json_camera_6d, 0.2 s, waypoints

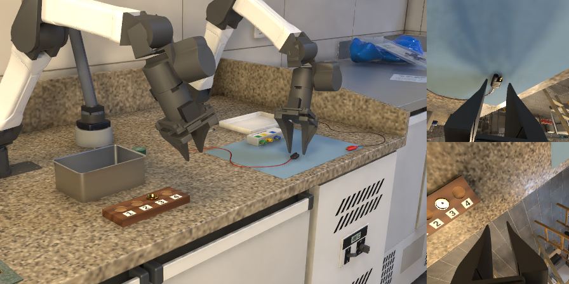R -41 19 1009, 40 85 35, 79 -51 34, 29. L 213 19 1326, -18 98 -13, 89 10 -44, 34. Camera 428, 2 -95 -30
{"right": {"position": [-0.041, 0.019, 1.009], "rotation": [-0.466, -0.143, 0.873, 0.789, -0.513, 0.337], "gripper": 0.029}, "left": {"position": [0.213, 0.019, 1.326], "rotation": [0.421, 0.195, 0.886, 0.890, 0.103, -0.445], "gripper": 0.034}}

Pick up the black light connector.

{"right": {"position": [-0.042, 0.019, 1.009], "rotation": [-0.467, -0.144, 0.873, 0.789, -0.513, 0.338], "gripper": 0.029}, "left": {"position": [0.212, 0.024, 1.328], "rotation": [0.425, 0.195, 0.884, 0.886, 0.107, -0.450], "gripper": 0.034}}
